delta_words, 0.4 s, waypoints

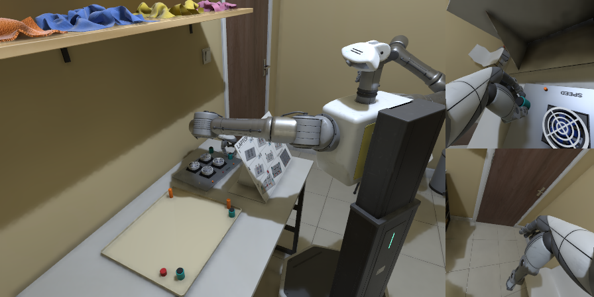R 782 457 1489, 0 100 0, -46 0 89, 104, tips 9 -10 133, 25 112 135, 7 113 135, -11 113 131. L 5 780 1309, 0 100 0, -99 0 -16, 19, tips 16 -33 134, 25 -68 135, 6 -68 135, -11 -43 68. Base. Camera 819, -2 49 87, 100 5 0

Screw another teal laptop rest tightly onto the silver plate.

R away 1 tipaway 0 L right 1 away 1 cw 45 close 15t501480493i499510497m500509497r500499495 B500500500
